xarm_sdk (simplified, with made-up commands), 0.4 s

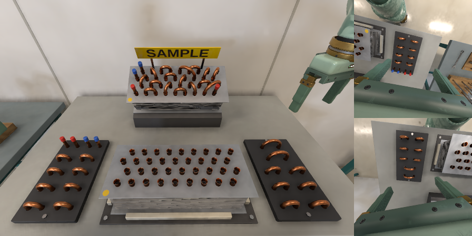R 517 -354 285, 0 0 -100, -32 95 0, 110. L 402 417 303, 0 0 -100, 0 100 0, 110. Base. Head 0 41. Camera 174 0 526, 76 0 -65, 0 -100 0
right.set_servo_cartesian([516.9, -354.0, 285.3, 179.9, -0.1, -161.2])
right.set_gripper_position(850)
left.set_servo_cartesian([401.9, 417.0, 303.3, 180.0, 0.0, -179.9])
left.set_gripper_position(850)
base.move(0.0, 0.0, 0.0)
head.move(0.0, 40.6)

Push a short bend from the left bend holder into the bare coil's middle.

right.set_servo_cartesian([503.9, -351.8, 277.9, 179.6, 0.0, -132.5])
left.set_servo_cartesian([402.0, 417.0, 303.3, 180.0, 0.0, -179.9])
